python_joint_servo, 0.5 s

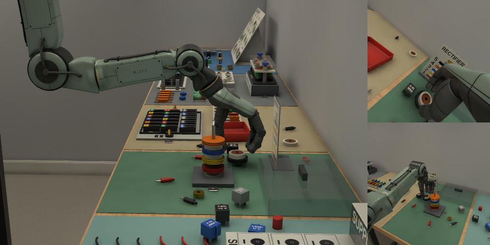R joints 6 -1 101 4 -62 -5, 574 -17 58, 1 0 -100, 100 -1 1, 49, tips 19 22 149, 28 90 150, 5 90 150, -16 90 146. Torso joints 821. Camera 320 -1326 515, 8 95 -29, 100 -9 0
arm.servo_j([0.096, -0.026, 1.766, 0.062, -1.084, -0.094])
arm.gripper.move(0.049)
arm.move_thumb(0.019, 0.022, 0.149)
arm.move_index(0.028, 0.090, 0.150)
arm.move_middle(0.005, 0.090, 0.150)
arm.move_ring(-0.016, 0.090, 0.146)
torso.move(0.821)

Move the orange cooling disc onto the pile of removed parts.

arm.servo_j([0.153, 0.012, 2.052, 0.117, -1.421, -0.163])
arm.gripper.move(0.067)
arm.move_thumb(0.019, 0.014, 0.149)
arm.move_index(0.028, 0.098, 0.150)
arm.move_middle(0.005, 0.099, 0.150)
arm.move_ring(-0.016, 0.099, 0.146)
